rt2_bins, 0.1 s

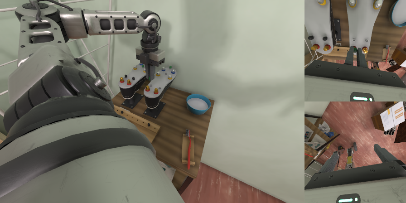R 379 -270 263, 0 0 -100, 0 -100 0, 110. L 333 482 219, 0 0 -100, 35 -93 0, 11. Base. Head 58 44. Camera 84 70 526, 38 61 -70, 85 -53 0

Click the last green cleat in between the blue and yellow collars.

0 128 128 128 128 128 128 0 144 135 127 128 128 130 255 128 128 128 128 128
